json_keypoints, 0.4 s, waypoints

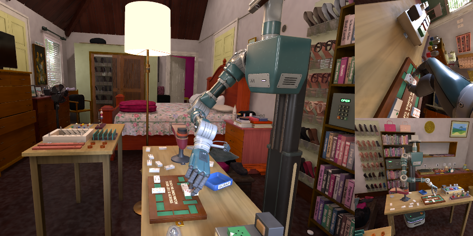R 443 154 854, 39 -8 -92, 17 99 -1, 10, tips 15 29 124, 15 63 126, 7 45 64, -10 41 58, -22 41 52. Base. Camera 698 767 1217, -29 -94 -17, -96 29 3
{"arm": {"points": [396.2, 163.5, 963.8, 440.1, 139.1, 853.7, 445.2, 169.1, 853.3], "thumb": [15.4, 28.5, 124.2], "index": [15.4, 63.1, 125.6], "middle": [6.7, 44.7, 64.2], "ring": [-9.7, 41.3, 57.8], "little": [-21.8, 41.3, 52.3]}, "base": [0.0, 0.0, 0.000]}

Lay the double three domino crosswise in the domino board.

{"arm": {"points": [404.3, 175.1, 955.9, 449.5, 157.2, 845.7, 452.2, 177.0, 845.5], "thumb": [15.8, 36.4, 122.4], "index": [16.3, 55.6, 123.7], "middle": [6.7, 44.7, 64.1], "ring": [-9.8, 41.5, 57.7], "little": [-21.3, 40.5, 52.9]}, "base": [-0.1, 0.0, 0.000]}
